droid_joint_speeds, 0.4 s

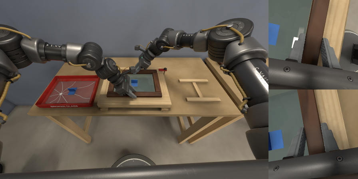R joints 101 13 -121 65 -29 36 -104, 670 -31 70, 3 59 -81, 100 -5 0, 31. L joints 100 21 -107 110 -40 5 -91, 472 -16 69, -2 -56 -83, -100 4 0, 31. Torso joints 686. Base. Head -2 50. Camera 128 -3 518, 64 -3 -77, -4 -100 0

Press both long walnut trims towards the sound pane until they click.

[0.00, 0.01, 0.00, 0.02, 0.01, -0.02, 0.00, 0.53, -0.01, 0.00, 0.00, -0.01, 0.00, 0.01, 0.00, 0.53, 0.003, 0.000, 0.000, 0.000, 0.00, 0.00]
